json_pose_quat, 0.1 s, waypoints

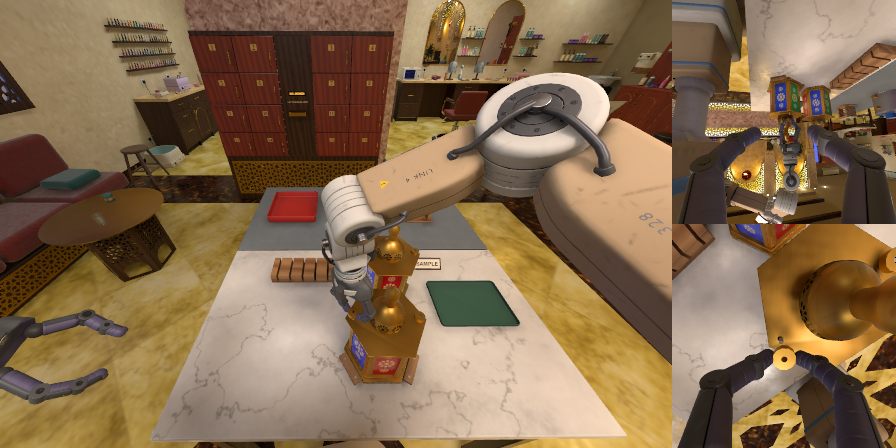R 366 -91 224, 1 -8 -100, -74 -67 5, 18, tips 0 -17 146, 0 17 146. L 304 328 320, 9 -82 -57, 99 11 0, 49, tips 0 33 146, 0 -32 147. Base. Camera 101 -10 701, 77 -12 -63, -15 -99 0
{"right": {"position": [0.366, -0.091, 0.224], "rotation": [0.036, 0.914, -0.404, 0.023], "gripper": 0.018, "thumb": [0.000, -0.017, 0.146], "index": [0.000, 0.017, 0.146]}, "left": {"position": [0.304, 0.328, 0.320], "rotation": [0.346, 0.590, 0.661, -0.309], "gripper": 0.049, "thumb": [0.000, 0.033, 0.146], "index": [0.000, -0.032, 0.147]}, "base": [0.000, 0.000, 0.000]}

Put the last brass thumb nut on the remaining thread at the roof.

{"right": {"position": [0.366, -0.091, 0.220], "rotation": [0.034, 0.913, -0.406, 0.023], "gripper": 0.004, "thumb": [0.000, -0.007, 0.142], "index": [0.000, 0.002, 0.141]}, "left": {"rotation": [0.345, 0.592, 0.660, -0.308], "gripper": 0.050, "index": [0.000, -0.033, 0.146]}, "base": [0.000, 0.000, 0.001]}
